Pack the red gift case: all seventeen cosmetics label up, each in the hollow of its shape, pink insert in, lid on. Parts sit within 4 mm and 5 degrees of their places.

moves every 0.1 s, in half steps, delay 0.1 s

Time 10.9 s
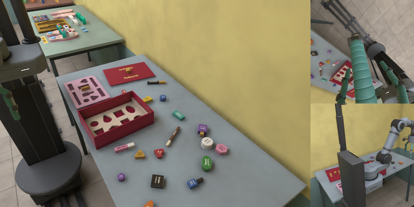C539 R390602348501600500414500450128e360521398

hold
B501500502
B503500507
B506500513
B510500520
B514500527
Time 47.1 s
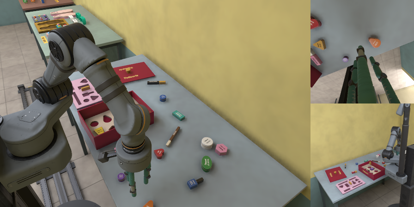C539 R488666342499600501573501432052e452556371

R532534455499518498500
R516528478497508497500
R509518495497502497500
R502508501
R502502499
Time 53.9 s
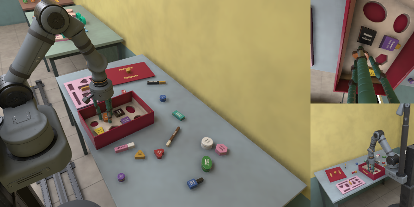C539 R442679444501600501600499507049e418555426

hold
R500494500
R500482500
R504466499
R508454498
R524446489
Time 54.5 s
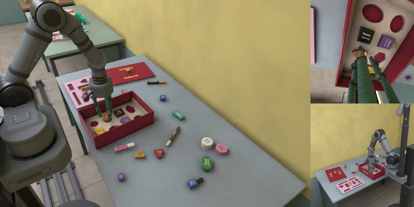C539 R443674444501600501600499507049e416552424

R549440475
R575444458498504501500
R596454445499506502500
R611468439501506502503e559504474
R618478435500506500500
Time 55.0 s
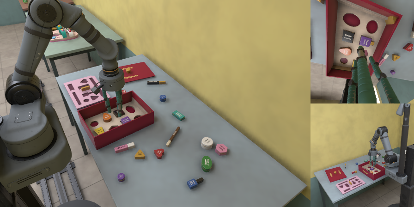C539 R460660434500600501600500504049e419546417

R617484433498506501505
R617490433498506499500
R618496435499508498504
R618496435499508498500
R618498435500508500500
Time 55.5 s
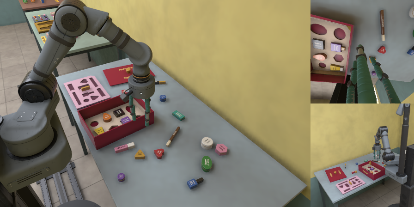C539 R492657416500600500600500498059e440550410

R618502435500508500500
R620506434499508498500
R617508433499508498500e591548462
R618512435501506498503
R618516435501506498500
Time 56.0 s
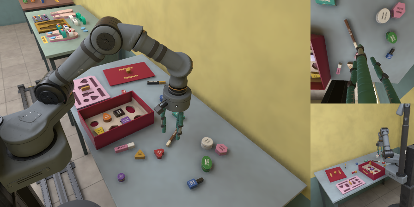C539 R520657399499600500600501492059e467560400

R616524435501506496500
R613536438499506496500
R599546447
R576554460501502498500
R547552477
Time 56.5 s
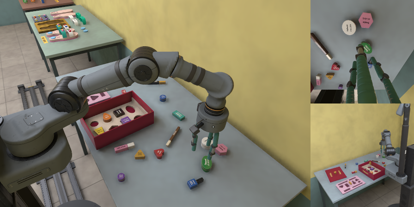C539 R551667381498600499599502487062e494577387

R524540490
R509524501
R503510503
hold
R500500500
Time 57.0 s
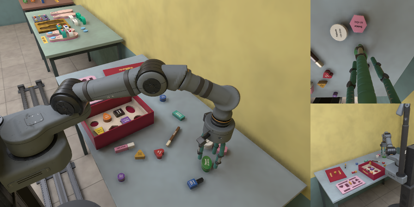C539 R556674379499600500599501486062e500586383

hold
hold
hold
R498510499
R496520499
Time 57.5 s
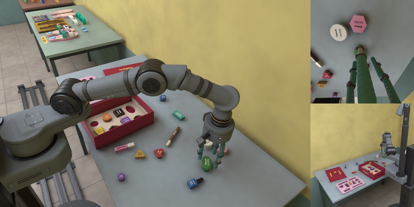C539 R556674379500600500599500486062e499585383

R494524502
R496524501
R498520501e501520504
R500516500500500500482e499514502
Re498504501
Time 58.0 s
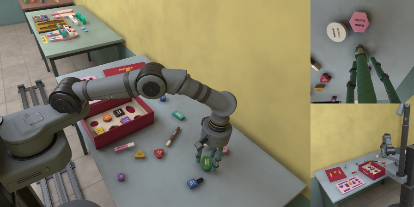C539 R555680379500600500599500486062e499589384

hold
hold
hold
hold
R500498500500500500494
R500486500
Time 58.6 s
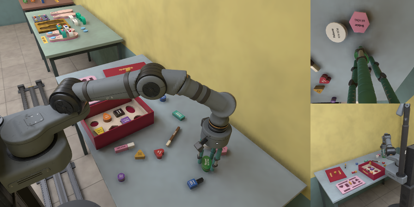C539 R555681379500600500599500486048e499589384

R497472503
R485452513500498500500
R471440528500494500500
R451438551498492501500
R433446567499488502500
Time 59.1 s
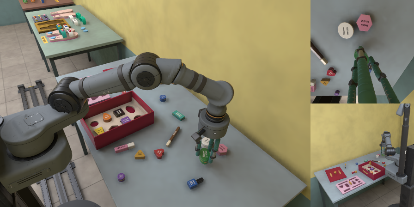C539 R551670383501600500599499489048e495582386

R420458579499484502500
R411466586501480502500e422450559
R407474591499476502500e421458564
R405480592499474502500e422462559
R405486594499474502500
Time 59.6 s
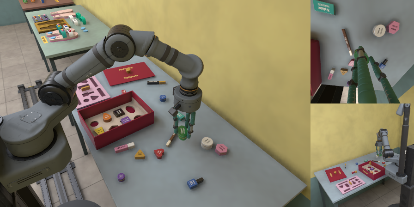C539 R532660403501600500600499504048e476566401

R405488592501474502500
R407490591501472502500
R405494592501472502500
R405496594499472502500
R407498593499472502500
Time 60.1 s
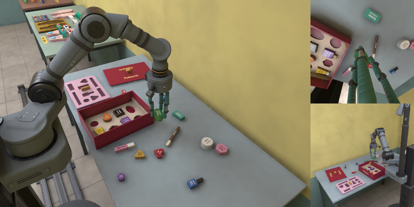C539 R504658430501600500595500531048e455557415

R407498591501474502500
R407502591502476499500e431498542
R409508591500480500500
R411516586500482500500
R428530572501486502500
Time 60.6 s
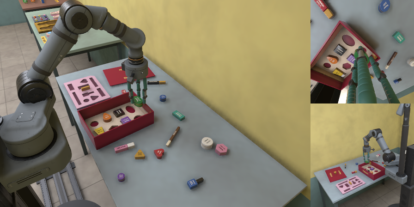C539 R479658455501600499586500551048e437555428

R449542551501492502500
R471554528502496501500
R488560510
R500550500
R502532499
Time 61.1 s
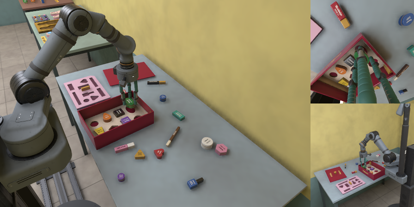C539 R469672465500600500583500556048e433560436

R500516500
hold
hold
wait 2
R502502499
R502506499
